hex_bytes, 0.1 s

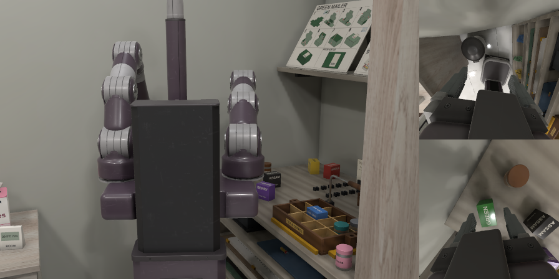R 150 525 1880, 7 99 15, 92 -1 -39, 64. L -260 473 1696, 0 100 0, 100 0 2, 94. Base. Camera 605, 0 22 97, 100 1 0

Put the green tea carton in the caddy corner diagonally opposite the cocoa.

7E27DF85B800800800506800800800800800800000800800800
